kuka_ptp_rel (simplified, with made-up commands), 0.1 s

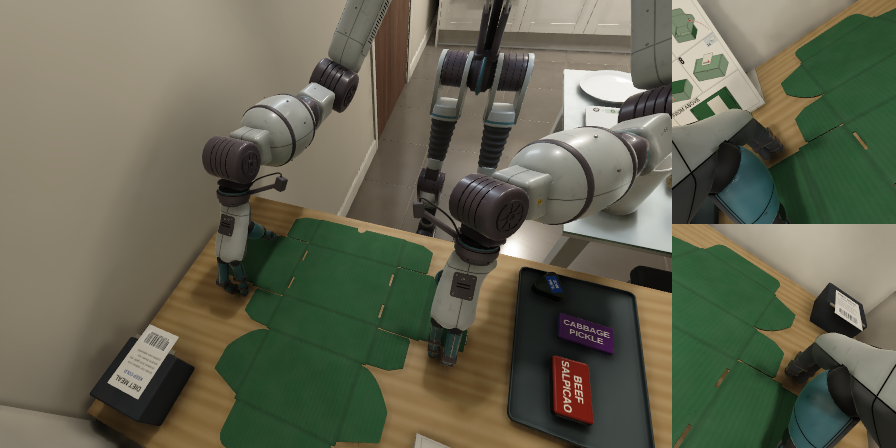R joints 36 20 -3 79 19 -78 2, 770 -383 869, -13 1 -99, 99 -6 -13, 119, tips 21 -14 152, 30 130 154, 6 130 154. L joints 51 19 -51 81 23 -79 48, 762 42 870, -14 -1 -99, -99 -7 14, 119, tips 21 14 152, 30 -130 154, 6 -130 154. Torso joints 569. Base. Camera 1033 13 1500, -52 -32 -79, -37 92 -13

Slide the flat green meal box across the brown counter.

; hold
